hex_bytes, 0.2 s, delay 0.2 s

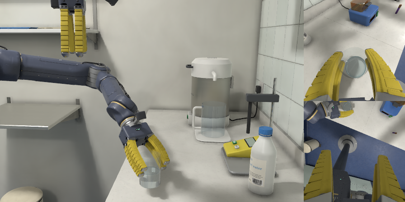R -184 46 719, 0 100 0, 15 0 -99, 110. L 6 383 803, 45 57 -68, -84 0 -55, 59. Camera 468, 0 22 98, 100 0 0

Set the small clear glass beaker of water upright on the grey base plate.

80080080080080080000284A61086192C7FE720845
